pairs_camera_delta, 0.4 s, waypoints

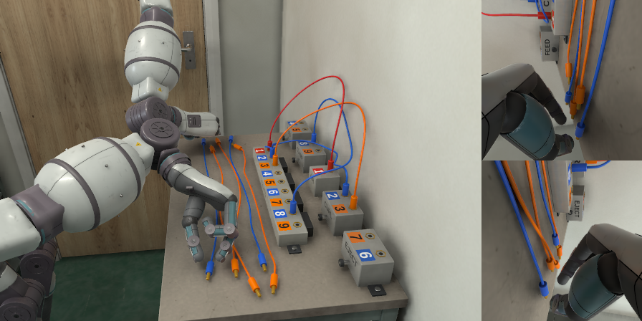R -57 166 733, -1 88 -47, 99 -5 -12, 8, tips 21 38 153, 24 78 155, 9 55 93. L -109 -81 1195, -1 9 100, -99 14 -2, 8, tips 22 -37 153, 24 -78 155, 9 -54 93. Camera 1372, -2 -88 -47

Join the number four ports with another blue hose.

R: position x=+3 y=+24 z=+13 rotation rx=-5.7 ry=+0.6 rz=+0.7 grip=-1 thumb thumb_x=+0 thumb_y=-1 thumb_z=+0 index index_x=+0 index_y=+0 index_z=+0 middle middle_x=+0 middle_y=+0 middle_z=+0 | L: position x=-1 y=+25 z=+12 rotation rx=+5.9 ry=-0.8 rz=+0.5 grip=+1 thumb thumb_x=+0 thumb_y=+0 thumb_z=+0 index index_x=+0 index_y=+0 index_z=+0 middle middle_x=+0 middle_y=+0 middle_z=+0
